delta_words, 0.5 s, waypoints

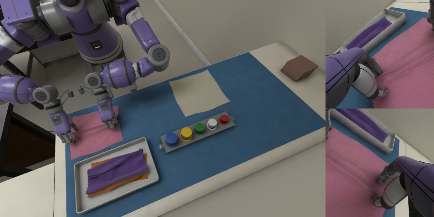R -486 659 297, 0 100 0, 30 0 -96, 37, tips 16 26 124, 21 71 125, 4 86 125, -12 76 122. L -314 659 350, 1 100 -1, -29 1 96, 31, tips 15 -27 124, 21 -74 126, 4 -72 125, -12 -47 122. Base. Camera 674, -7 84 53, 100 9 0

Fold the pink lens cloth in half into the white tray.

R down 4 away 1 tipaway 0 close 25t500507499i500494499m500491499r500494500 L down 4 away 1 tipaway 1 close 16t500495500i500502500m500500500r499493501 B500500500
